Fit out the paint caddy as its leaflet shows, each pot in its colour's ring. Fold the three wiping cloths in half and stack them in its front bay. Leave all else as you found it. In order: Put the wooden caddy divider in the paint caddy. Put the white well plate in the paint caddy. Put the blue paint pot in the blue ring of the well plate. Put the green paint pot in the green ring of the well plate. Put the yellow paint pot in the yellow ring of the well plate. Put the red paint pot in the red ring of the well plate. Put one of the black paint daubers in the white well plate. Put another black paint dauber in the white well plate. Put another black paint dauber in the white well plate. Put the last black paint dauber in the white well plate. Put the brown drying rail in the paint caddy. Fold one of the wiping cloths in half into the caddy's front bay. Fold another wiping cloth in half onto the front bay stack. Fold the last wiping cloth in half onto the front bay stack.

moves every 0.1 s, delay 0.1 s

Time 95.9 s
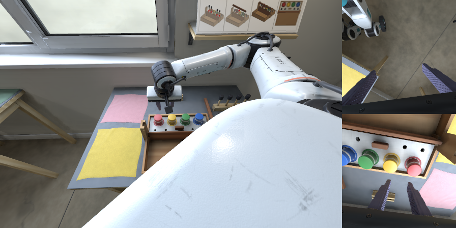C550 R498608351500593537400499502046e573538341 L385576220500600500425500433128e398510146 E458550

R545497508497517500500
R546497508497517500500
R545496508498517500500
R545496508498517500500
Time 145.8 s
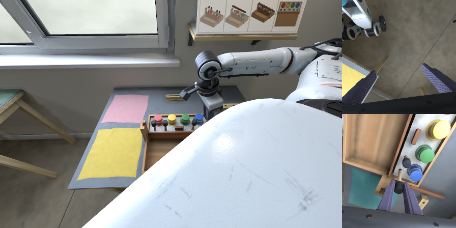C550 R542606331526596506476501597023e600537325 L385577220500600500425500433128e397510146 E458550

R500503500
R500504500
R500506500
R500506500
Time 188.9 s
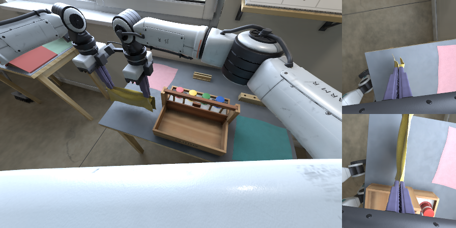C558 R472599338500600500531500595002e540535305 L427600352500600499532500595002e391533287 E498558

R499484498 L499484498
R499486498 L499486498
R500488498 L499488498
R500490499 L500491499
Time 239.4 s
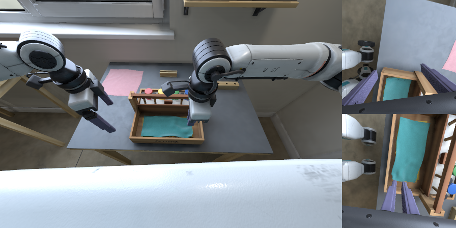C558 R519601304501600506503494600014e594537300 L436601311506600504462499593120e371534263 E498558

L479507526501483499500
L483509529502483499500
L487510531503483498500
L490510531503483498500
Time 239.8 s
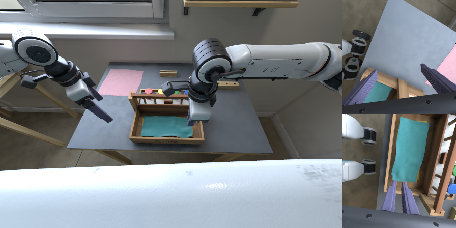C558 R519601304501600506503494600014e593537300 L427604323507599507439499579120e371536264 E498558

L491510532503483499500e506500511
Re500497500 L491510532503483499500
L491510533504483498500
L490511532504483498500
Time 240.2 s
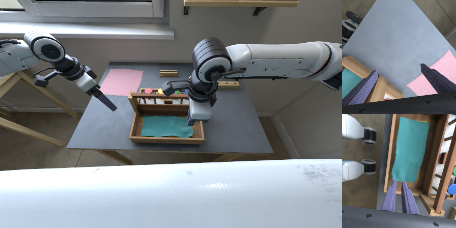C558 R519601303501600506503494600014e593536300 L423609338507599513420498560120e374537269 E498558

L490510532504484498500
L491510532503484498500
L491511532503483499500
L491511533504483499500
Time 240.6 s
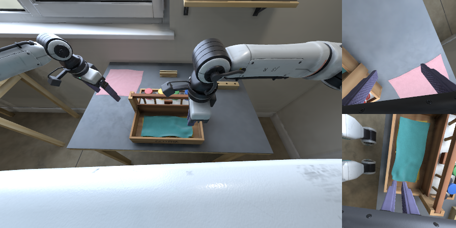C558 R519601304501600506503494600014e593536300 L419614352506598519407499538120e379540275 E498558

L491512533503483498500
L491514533503485498500
L493517531503488499500
L496518526502492500500
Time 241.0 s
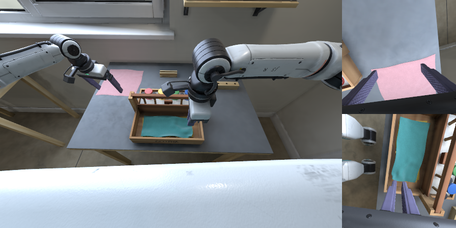C558 R519601304501600506503494600014e593536300 L415620367504597524401500514120e387544282 E498558

L499518521502496500500
L500516516
L501514512
L501513510
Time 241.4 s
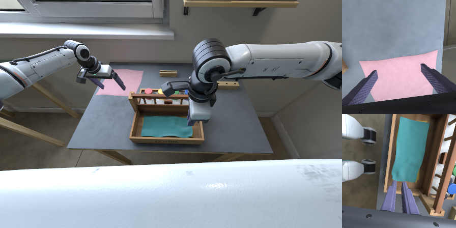C558 R519601304501600506503494600014e593536300 L414627375503597525400500509120e394548287 E498558

L501510508
L500506504
hold
hold
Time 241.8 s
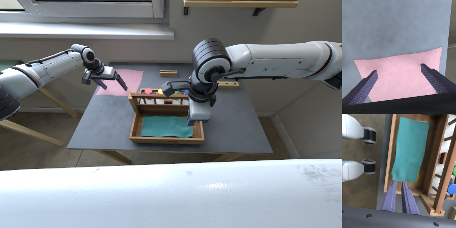C558 R519601304501600506503494600014e593536300 L415631378503597526400500509120e397550289 E498558

hold
L500502502
L500504503500499500500
L500505503
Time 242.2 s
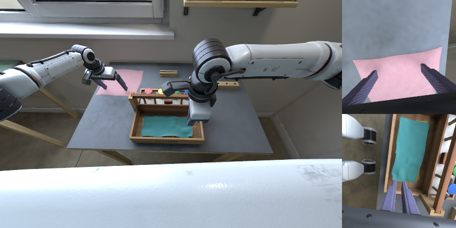C558 R519601304501600506503494600014e593536300 L415632379502597526400500508120e397550289 E498558

L500504503
L501504502
L501504502
L500503502
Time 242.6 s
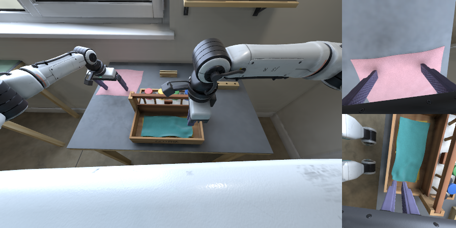C558 R519601304501600506503494600014e593536300 L415634380502597526400500508120e399551290 E498558

L500502501
hold
L500501500
hold
hold
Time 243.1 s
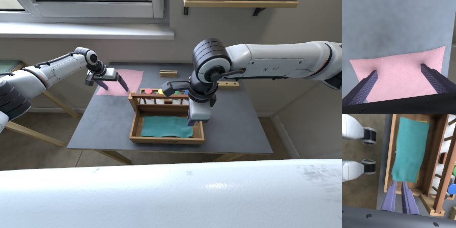C558 R519601304501600506503494600014e593536300 L415635380502597526400500508120e400552291 E498558

hold
L500501500
L500502500
L500503500
L500503500
L500503500
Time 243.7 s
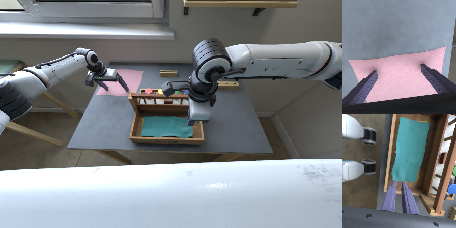C558 R519601304501600506503494600014e593536300 L415635380502597526400500508120e400552291 E498558

hold
hold
L500504500
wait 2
L500503498
L500503496
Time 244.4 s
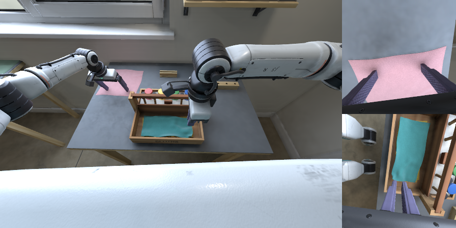C558 R519601304501600506503494600014e593536300 L415635380502596526400500508120e400552291 E498558

L500503493
L499504491499500500500
L499504489
L499504487
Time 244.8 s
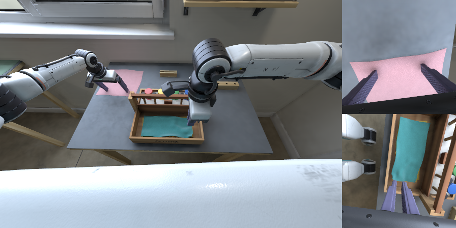C558 R519601304501600506503494600014e593536300 L415635377502596527400500508120e397552288 E498558

L498504485
L498505484
L498505483498499500500
L498505482498499500500
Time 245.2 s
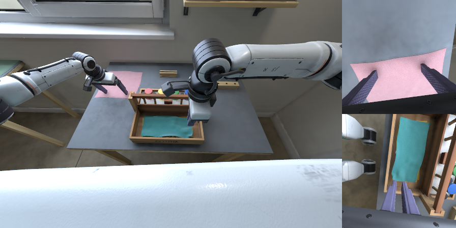C558 R519601304501600506503494600014e593536300 L414635372502596527400500507120e391552285 E498558

L498505482
L498505482
L498505482
L499505482
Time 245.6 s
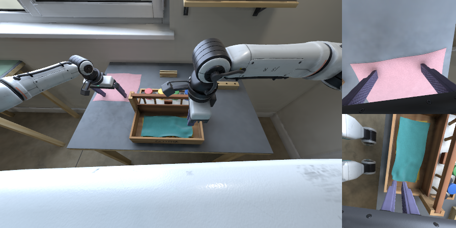C558 R519601304501600506503494600014e593536300 L414635366502596527400500507120e386551280 E498558

L499505481
L498505481498499500500
L498505483
L498505484
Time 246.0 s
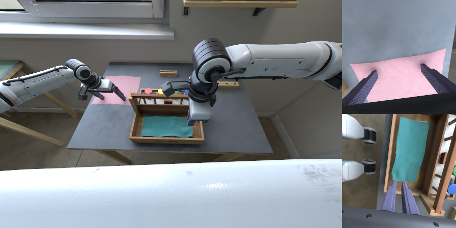C558 R519601304501600506503494600014e593536300 L414635360502596527400500507120e382551276 E498558

L499505486
L499505488
L499505491
hold
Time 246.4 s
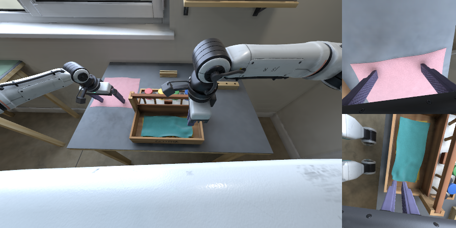C558 R519601304501600506503494600014e593536300 L414635356502596527400500507120e380550274 E498558

hold
L499505495
L499505493
L499505490
L499505488
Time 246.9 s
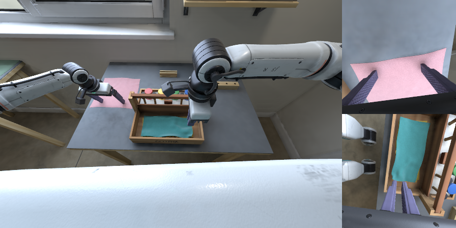C558 R519601304501600506503494600014e593536300 L414635355502596527400500507120e379550273 E498558

L498505487
L498505484
L498505482
L499505480
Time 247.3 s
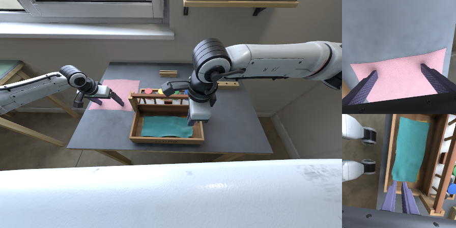C558 R519601304501600506503494600014e593536300 L414635350502596527400500506120e376550269 E498558

L499505478
L498505477
L498505478
L499505478
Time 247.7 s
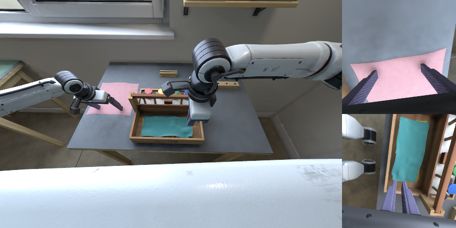C558 R519601304501600506503494600014e593536300 L413635342502596527400500506120e373549264 E498558

L499505477
L499505477
L498505477
L498505477
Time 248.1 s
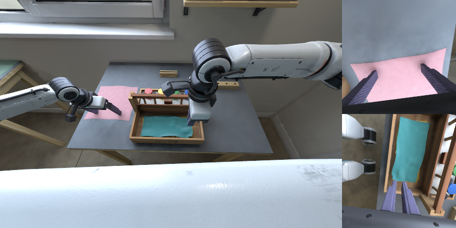C558 R519601304501600506503494600014e593536300 L413635334502596527400500506120e370548258 E498558

L499505477
L499505477
L499505477
L499505477
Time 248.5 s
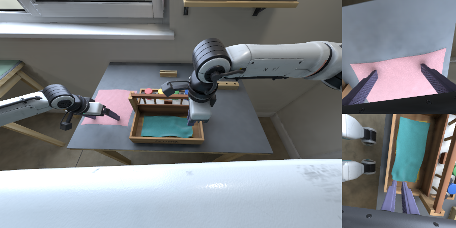C558 R519601304501600506503494600014e593536300 L413635326502596527400500507120e367547252 E498558

L498505477
L498505476497500500500
L499505476
L499504477
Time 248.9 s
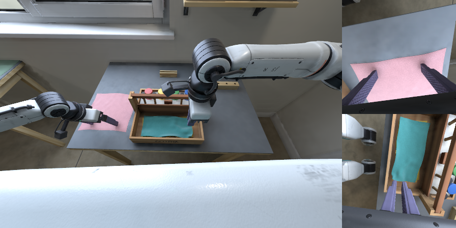C558 R519601304501600506503494600014e593536300 L412635318502596527400500507120e365545246 E498558

L499504477
L499504478
L499504478
L499504480
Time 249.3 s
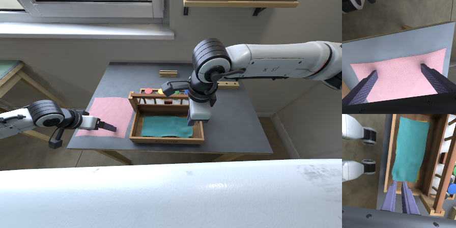C558 R519601304501600506503494600014e593536300 L412635310502596526400500507120e363543241 E498558

L499504483
L499504485
L499504486
L499504487
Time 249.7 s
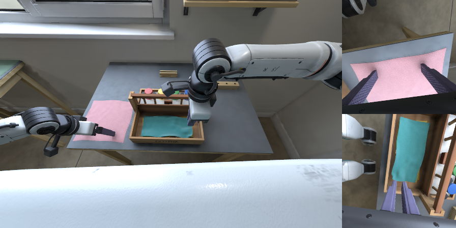C558 R519601304501600506503494600014e593536300 L412635305502596526400500507120e363541237 E498558

L499504489
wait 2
L500504495
hold
R499500500500501500532
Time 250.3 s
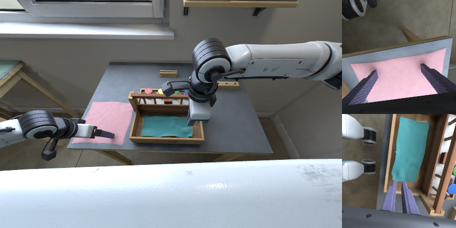C558 R519601304501600506503494600014e593536300 L412635303502597526400500507120e362541236 E498558

R496500501 L499500496498501500500
R493500502499501500500 L499496497498502500500
R490500502499502500500 L499490500499503500500
R489500503500503500500 L499485501499505500500
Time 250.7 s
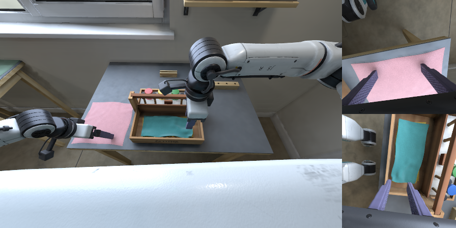C558 R516601304501600505505495600046e591537301 L412633302502597524400500509120e362540235 E498558

R488500503500503501500 L497482503498508501500
R487500504500503501500 L495481505498511501500
R486500504499503500500 L494485507498514501500
R486500503499503500500 L492489508498516502500
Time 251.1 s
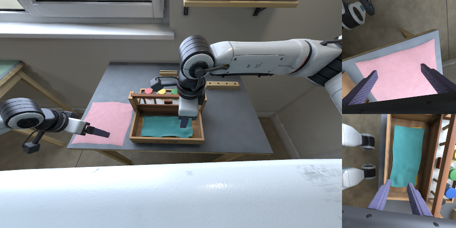C558 R510601306501600504510496599046e585537303 L410626304505598521403499526120e362538233 E498558

R486500503500503500500 L492492509498517503500
R486501504500503501500 L492494508498517503500
R486500504500503501500 L492496508498516502500
R486500504500503500500 L492497509498516502500
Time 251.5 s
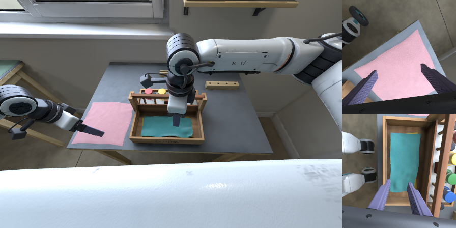C558 R504602307500600503515497599046e579537305 L406623308506598517413497550120e362538235 E498558

R486500504500503500500 L491498509498517503500
R486500504499503500500 L491498508498517503500
R486500503499503501500 L492498508499516502500
R486500503500503501500 L491498508499516502500
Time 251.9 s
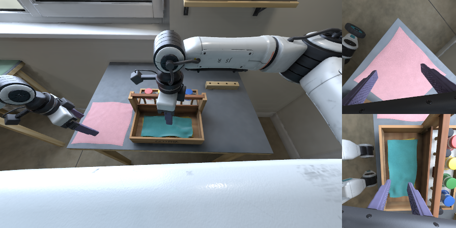C558 R498601309501600502519498598046e572537306 L402622312506599512429496571120e363539239 E498558

R486500504500503500500 L491498508498517503500
R486500504500503500500 L491498509498517503500
R487500504500503501500 L491498509498516503500
R487500504500503501500 L491498508498516503500
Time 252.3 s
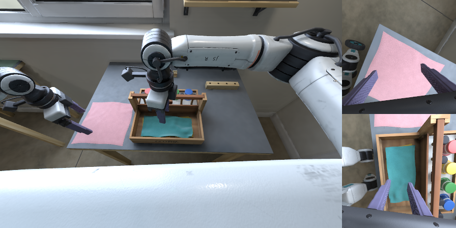C558 R492601311500600502524498597046e567537307 L398621316505600508450496587120e364540243 E498558

R486500503499503500500 L491498508498516503500
R486501504499503500500 L491498509499516502500
R486500504500503501500 L490498509499516502500
R486500503500503501500 L491498508498516503500e503499511
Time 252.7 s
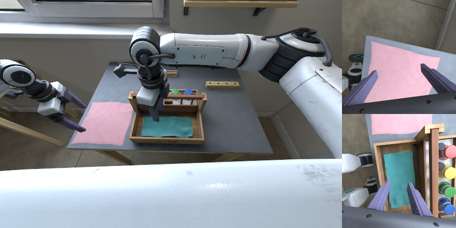C558 R485602312500600500529500596046e560537307 L394620319503600504474497596120e365541247 E498558

R487500504500503500500 L492498508498515503500e503498511
R488500503500503500500 L492498507499514502500
R490500503 L493499506499511502500
R491500503500502501500 L494499505499509502500
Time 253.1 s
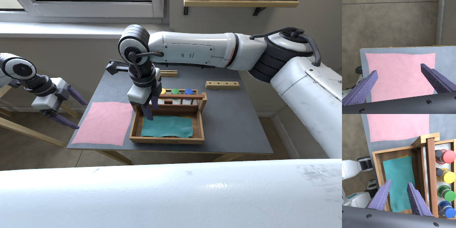C558 R480601314500600500532500595046e555537307 L391619322500600501495499600120e366541251 E498558

R492500502 L496499504499508502500
R493500501500501500500 L497499504500507501500
R496500501500501500500 L498500502
hold
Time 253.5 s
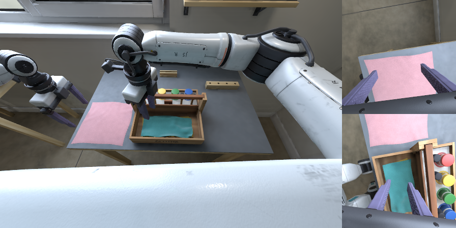C558 R477601315500600500534500594046e552537307 L389618324499600500505500600120e367541253 E498558

hold
hold
L500500501
L501500502 B500500502
R498500500 L502500502500501500500 B500500505
